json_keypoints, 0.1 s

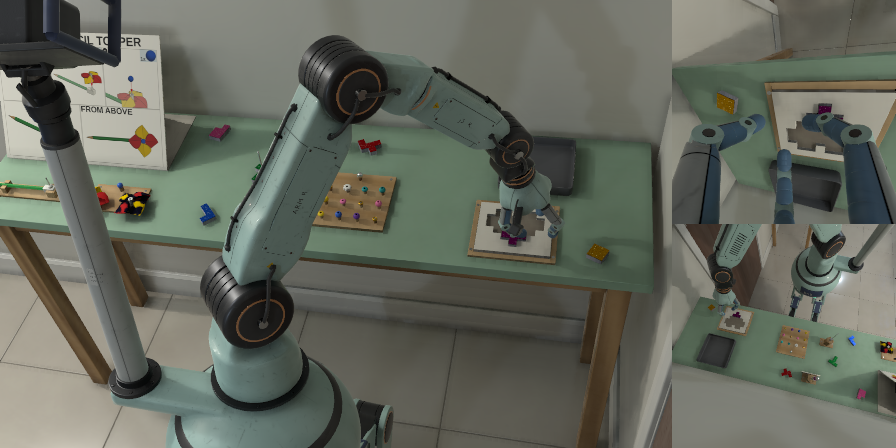R 340 -422 63, 14 -25 -96, 57 81 -13, 48, tips 0 -32 147, 27 16 146, -27 16 147. Base. Camera -732 -447 1239, 63 25 -73, 24 -96 -12
{"arm": {"points": [323.1, -391.8, 178.3, 320.9, -449.9, 68.0, 359.4, -394.8, 59.0], "thumb": [0.0, -32.4, 146.7], "index": [27.4, 15.8, 146.4], "middle": [-27.3, 16.1, 147.0]}, "base": [0.0, 0.0, 0.000]}

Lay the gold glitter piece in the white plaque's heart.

{"arm": {"points": [319.2, -443.4, 177.6, 315.7, -504.8, 68.9, 358.5, -451.2, 59.4], "thumb": [0.0, -33.0, 146.6], "index": [28.4, 16.3, 146.4], "middle": [-28.3, 16.6, 147.0]}, "base": [-0.1, -0.2, 0.000]}
